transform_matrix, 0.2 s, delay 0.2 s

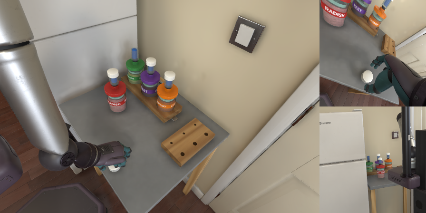R 324 -220 40, 0 0 -100, 94 -34 0, 60, tips 15 9 125, 24 84 126, 6 84 125, -10 40 66, -21 40 59. Camera 171 -468 630, 58 34 -74, 57 -82 7
matrix: 0.337 0.942 0.000 0.324 0.942 -0.337 -0.001 -0.220 -0.001 0.001 -1.000 0.040; gripper: 0.060; thumb: 0.015 0.009 0.125; index: 0.024 0.084 0.126; middle: 0.006 0.084 0.125; ring: -0.010 0.040 0.066; little: -0.021 0.040 0.059

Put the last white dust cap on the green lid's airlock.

matrix: 0.336 0.942 0.000 0.323 0.942 -0.336 -0.001 -0.219 -0.001 0.000 -1.000 0.019; gripper: 0.048; thumb: 0.015 0.013 0.125; index: 0.024 0.077 0.126; middle: 0.006 0.075 0.125; ring: -0.010 0.041 0.066
